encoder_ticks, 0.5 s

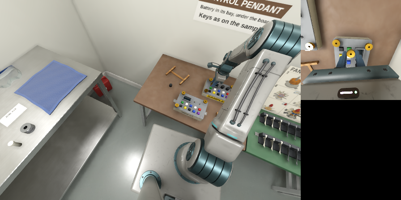R joints 9 48 1 94 -1 37 -99, 608 -75 92, 1 0 -100, 100 3 1, 25. Torso joints 572. Base. Camera -16 172 785, 45 16 -88, 33 -94 0
2145,2594,2059,3121,2034,2472,926,25,572,0,0,2048

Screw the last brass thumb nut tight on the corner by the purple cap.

2239,2481,2164,3400,1875,2326,616,19,572,0,0,2048
